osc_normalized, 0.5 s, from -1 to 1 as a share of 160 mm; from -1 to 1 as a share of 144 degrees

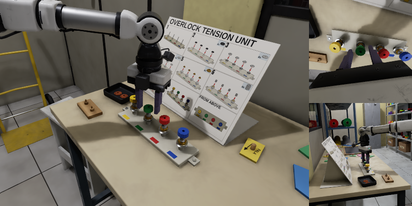R 794 70 75, -1 0 -100, 41 -91 0, 47. Camera 478 -342 417, 54 65 -54, 78 -62 3

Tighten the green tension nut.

[-0.117, -0.005, 0.475, 0.000, 0.000, 0.000, -0.09]
